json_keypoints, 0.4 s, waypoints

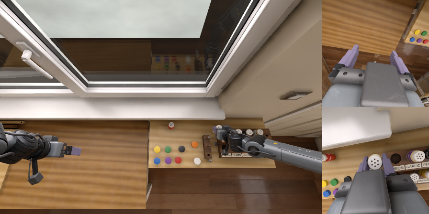R 400 -341 159, 49 1 -87, 1 -100 0, 41. L 253 388 386, 0 0 -100, 0 -100 0, 94. Base. Head 0 69. Camera 216 0 987, 36 0 -93, 0 -100 0
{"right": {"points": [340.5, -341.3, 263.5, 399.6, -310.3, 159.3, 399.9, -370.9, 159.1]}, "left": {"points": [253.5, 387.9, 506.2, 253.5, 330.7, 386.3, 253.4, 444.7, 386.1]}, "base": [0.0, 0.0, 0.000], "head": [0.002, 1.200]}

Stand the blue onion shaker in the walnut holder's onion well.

{"right": {"points": [331.2, -414.3, 245.9, 390.6, -388.8, 141.8, 390.9, -438.3, 141.7]}, "left": {"points": [253.7, 387.8, 506.2, 253.7, 330.8, 386.2, 253.7, 444.8, 386.2]}, "base": [0.1, -0.2, 0.000]}
